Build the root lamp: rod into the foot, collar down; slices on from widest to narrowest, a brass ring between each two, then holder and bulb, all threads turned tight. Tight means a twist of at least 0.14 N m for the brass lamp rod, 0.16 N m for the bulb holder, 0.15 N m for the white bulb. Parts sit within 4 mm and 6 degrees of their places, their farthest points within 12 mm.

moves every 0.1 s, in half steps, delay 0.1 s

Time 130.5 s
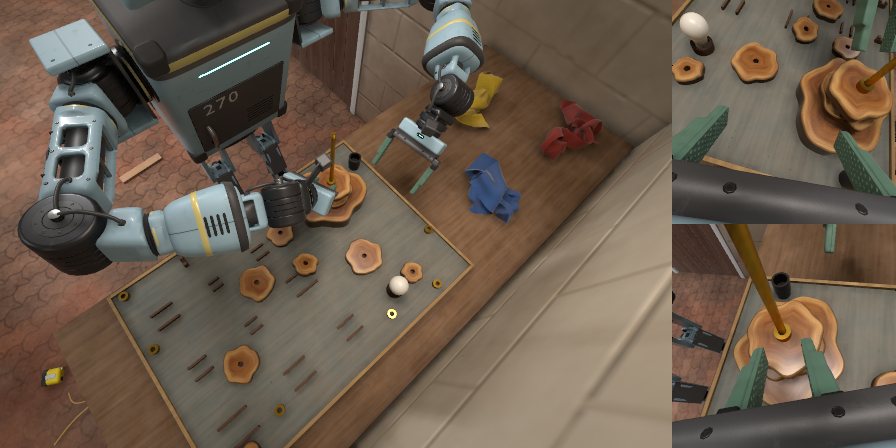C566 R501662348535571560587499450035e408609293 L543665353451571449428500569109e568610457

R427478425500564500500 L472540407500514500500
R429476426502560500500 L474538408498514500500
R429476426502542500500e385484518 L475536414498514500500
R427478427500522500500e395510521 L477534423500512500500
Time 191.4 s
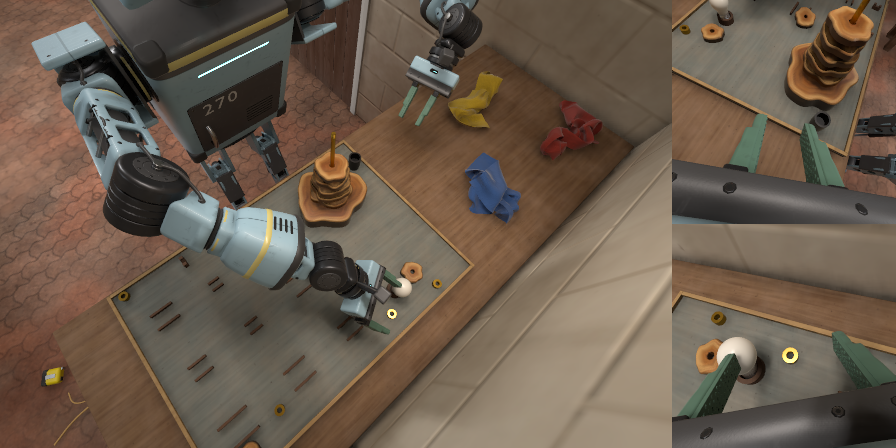C566 R541679280568570478469501405095e437604307 L553650389461570441417500555035e558614496

R520534494497502503460e514548501
R518548494497500505460e516556504
R519544490495500505460e517554506
R518558484495504505472e519556508
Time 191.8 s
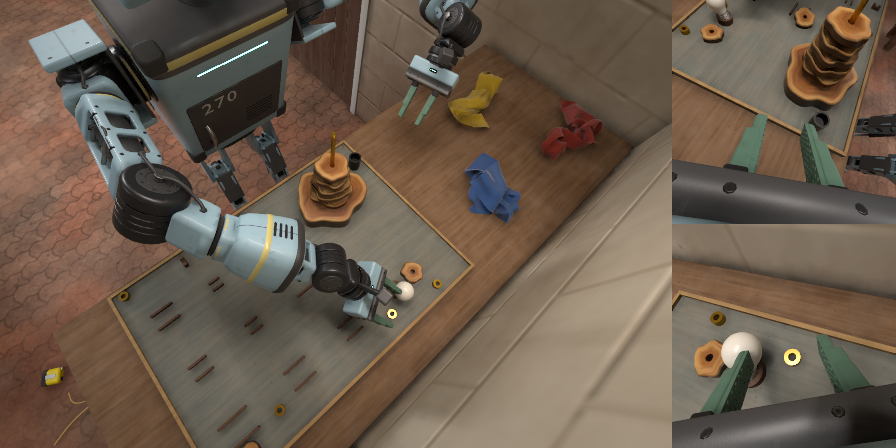C566 R543681281569570479470502405060e437611306 L552650389461570441417501556035e558614496

R513572470494506507500e520556511
R513582470e525552516
R514526493e517518514
R499506506
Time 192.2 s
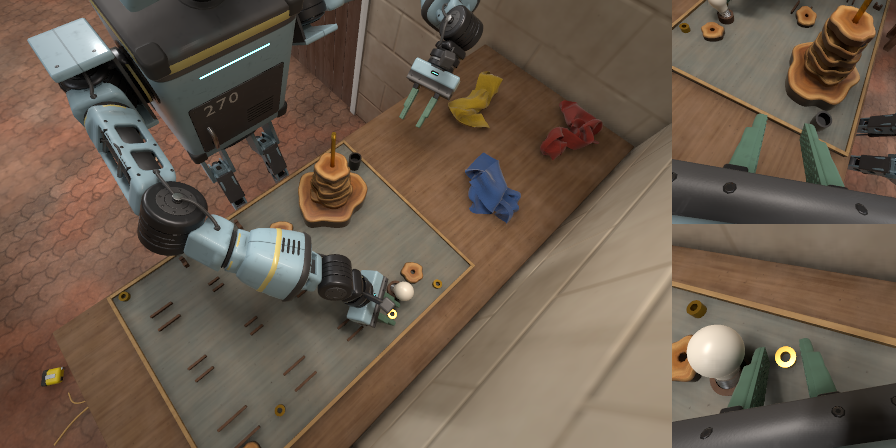C566 R546693278567571479469501405032e439622306 L554651387460570441417500555035e558614496

hold
hold
hold
R500502500
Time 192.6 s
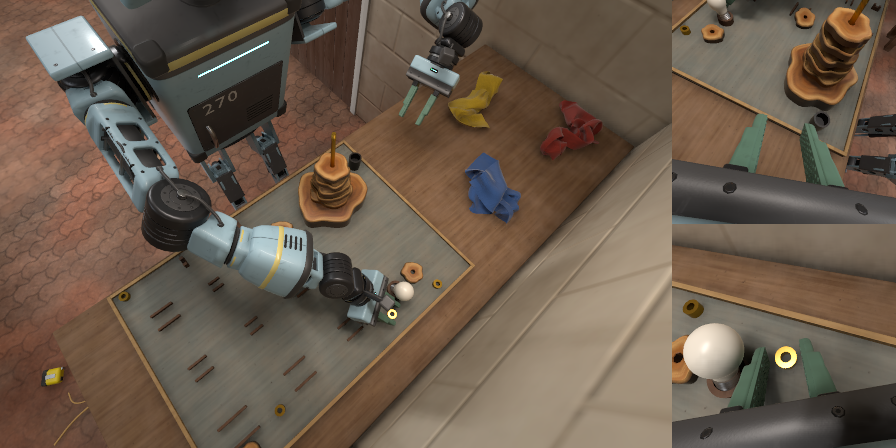C566 R546693279567571477468499405032e440623307 L553650389461570441417500555035e558614496

hold
R497500503
hold
hold
